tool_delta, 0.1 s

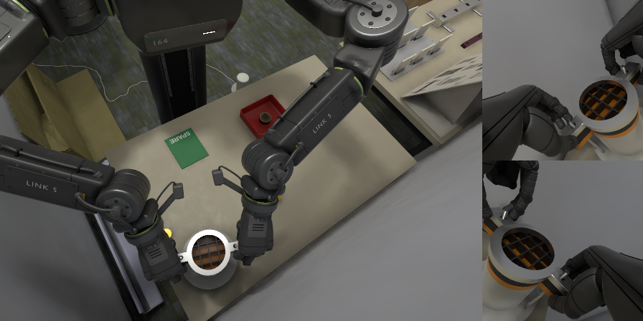R -70 593 39, 13 99 -3, 40 -8 -91, 13, tips 13 24 104, 20 50 106, 6 48 105, -9 36 47, -18 35 43. L 56 565 70, -10 99 -9, -3 9 100, 17, tips 13 -23 105, 21 -53 106, 5 -52 106, -9 -34 56, -18 -33 50. Base. Camera 722, 9 90 42, 99 -10 0

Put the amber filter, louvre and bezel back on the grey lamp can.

R500500500500500500487t501517495i498489496m500494497r500499500l500500500 L500500500500500500497t500500499i500501499m500506500r500500500l501500500
